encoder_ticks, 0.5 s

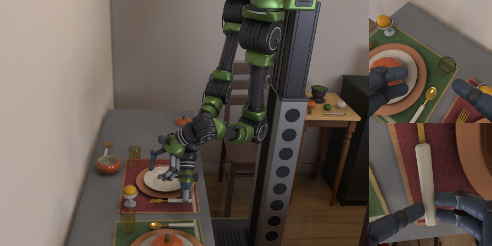R joints -63 26 53 22 -44 145, 326 320 791, -1 -1 -100, -6 -100 1, 10, tips 0 -15 128, 12 12 130, -12 12 130. L joints 47 -10 127 47 -89 73, 442 460 1011, 53 36 -77, 55 -83 -1, 53, tips 0 35 133, 12 -35 134, -12 -34 134. Torso joints 696. Base. Camera 432 1612 1768, -6 -90 -44, -100 5 4
1334,2347,2647,2301,1549,3697,10,0,-15,128,12,12,130,-12,12,130,2582,1939,3489,2588,1039,2877,53,0,35,133,12,-35,134,-12,-34,134,696,0,0,2048

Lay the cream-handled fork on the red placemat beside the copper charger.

1336,2367,2561,2343,1607,3639,0,0,-9,125,12,7,127,-12,8,128,2582,1940,3488,2589,1039,2877,52,0,35,133,12,-34,134,-12,-35,134,696,0,0,2048
